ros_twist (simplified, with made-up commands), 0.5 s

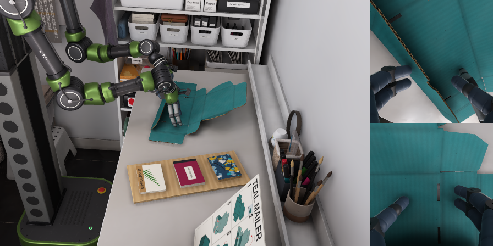R 585 -55 23, 29 -9 -95, -5 -100 8, 72, tips 0 -45 146, 12 44 146, -12 44 147. L 533 55 51, 18 -16 -97, 73 -64 24, 59, tips 0 39 138, 12 -37 137, -12 -38 139. Base. Camera 609 -1318 923, 0 81 -59, 100 3 5

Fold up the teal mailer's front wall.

right_twist: {linear: {x: -0.001, y: 0.000, z: 0.000}, angular: {x: 0.00, y: 0.00, z: 0.00}}
right_gripper: {position: 0.079}
right_thumb: {thumb_x: 0.000, thumb_y: 0.000, thumb_z: 0.000}
right_index: {index_x: 0.000, index_y: 0.000, index_z: 0.000}
right_middle: {middle_x: 0.000, middle_y: 0.000, middle_z: 0.000}
left_twist: {linear: {x: 0.010, y: -0.002, z: -0.007}, angular: {x: 0.00, y: 0.00, z: 0.00}}
left_gripper: {position: 0.058}
left_thumb: {thumb_x: 0.000, thumb_y: 0.000, thumb_z: 0.000}
left_index: {index_x: 0.000, index_y: 0.001, index_z: 0.002}
left_middle: {middle_x: 0.000, middle_y: 0.000, middle_z: 0.000}
cmd_vel: {linear: {x: 0.000, y: 0.000}, angular: {z: 0.000}}
